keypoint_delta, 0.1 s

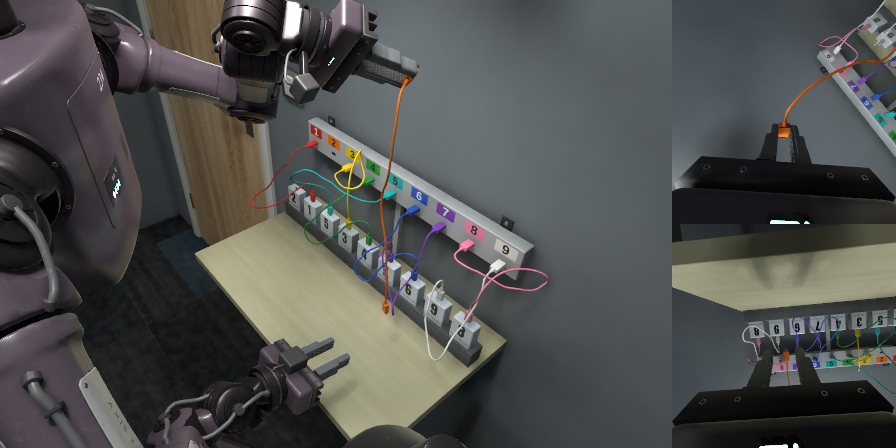R -2 689 488, 75 24 62, -63 0 77, 32. L 89 245 616, 89 41 21, -46 78 42, 15. Base. Camera 796, 0 63 77, 100 0 0

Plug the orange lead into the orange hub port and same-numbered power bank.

R500500500 L500500500507489494493511506 B500500500
